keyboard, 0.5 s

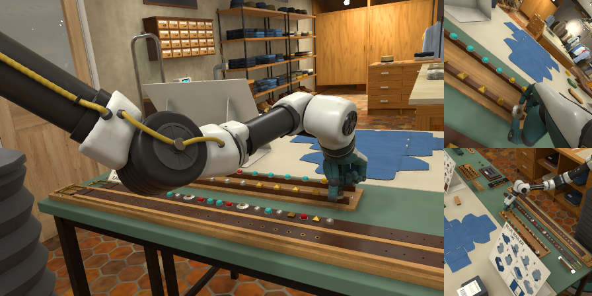R 220 320 676, 0 100 1, 52 -1 86, 19, tips 16 23 107, 17 70 107, 6 44 74, -10 40 66, -21 39 60. Base. Camera 343, -3 27 96, 100 10 0

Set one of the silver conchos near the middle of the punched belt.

> x6 index 0 -6 0
